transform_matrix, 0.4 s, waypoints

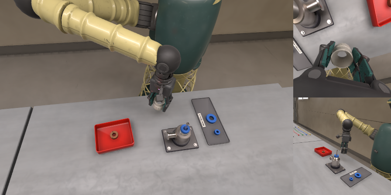R 550 -6 946, 1 1 -100, -23 -97 -1, 52. Base. Camera 931 20 1498, -57 -13 -81, -26 96 4
matrix: 0.974 -0.226 0.007 0.550 -0.226 -0.974 0.010 -0.006 0.004 -0.011 -1.000 0.946; gripper: 0.052
base: 0.000 0.000 0.000

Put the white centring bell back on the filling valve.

matrix: 0.991 -0.133 0.006 0.550 -0.133 -0.991 0.006 -0.006 0.005 -0.007 -1.000 0.964; gripper: 0.042
